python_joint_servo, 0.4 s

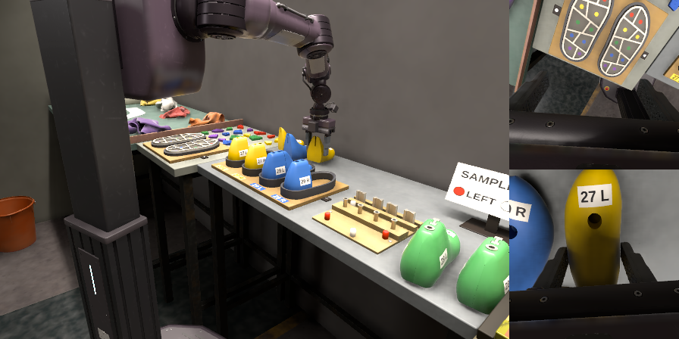R joints 81 16 -112 42 -67 11 -51, 623 -212 49, 0 0 -100, -16 -99 0, 64. L joints 144 51 -143 98 -80 29 125, 483 358 328, 0 0 -100, 0 -100 0, 110. Torso joints 870. Base. Camera -516 -690 430, 78 52 -35, 55 -83 0
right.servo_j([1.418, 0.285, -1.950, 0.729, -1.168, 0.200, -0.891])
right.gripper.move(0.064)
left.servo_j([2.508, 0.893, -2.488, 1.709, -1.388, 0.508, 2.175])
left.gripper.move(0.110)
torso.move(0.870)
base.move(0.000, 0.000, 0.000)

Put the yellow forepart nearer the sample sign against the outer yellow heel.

right.servo_j([1.563, 0.396, -1.891, 1.049, -1.276, 0.148, -0.702])
right.gripper.move(0.054)
left.servo_j([2.509, 0.897, -2.489, 1.713, -1.387, 0.505, 2.175])
torso.move(0.871)
